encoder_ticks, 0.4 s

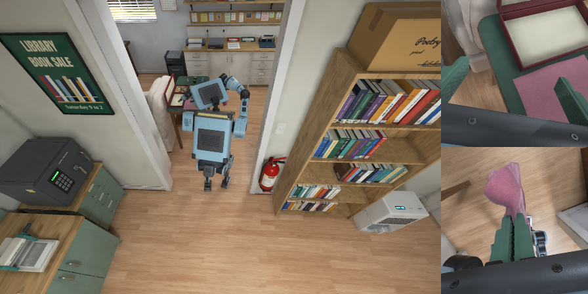R joints 150 4 -89 64 -75 106 -119, 564 -13 230, 7 -11 -99, 0 -99 11, 3. L joints 90 -15 28 121 -67 -102 -7, 488 478 168, 29 67 -69, 92 -39 0, 108. Torso joints 281. Base. Camera -1179 -333 1430, 63 14 -77, 19 -98 -2
3751,2089,1036,2772,1191,3258,692,3,3076,1879,2362,3428,1283,884,1974,108,281,0,0,2048

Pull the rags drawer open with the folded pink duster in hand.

3753,2089,1037,2775,1192,3260,697,0,3077,1879,2363,3432,1283,882,1970,108,281,71,-14,1926
